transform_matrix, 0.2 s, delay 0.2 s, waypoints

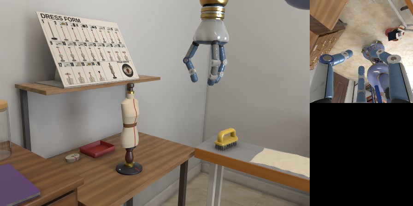R 580 -10 418, 0 1 -100, -88 -48 0, 49, tips 0 -33 147, 28 16 147, -28 17 147. Base. Camera 126 508 492, 78 -59 -21, -60 -80 4
matrix: 0.483 -0.876 -0.003 0.580 -0.876 -0.483 0.008 -0.010 -0.009 -0.001 -1.000 0.418; gripper: 0.049; thumb: 0.000 -0.033 0.147; index: 0.028 0.016 0.147; middle: -0.028 0.017 0.147
base: 0.000 0.000 0.000

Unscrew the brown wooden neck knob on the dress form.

matrix: 0.488 -0.873 -0.006 0.581 -0.873 -0.488 0.001 -0.011 -0.004 0.004 -1.000 0.418; gripper: 0.050; index: 0.029 0.016 0.147; middle: -0.028 0.016 0.147
base: 0.029 0.001 0.000
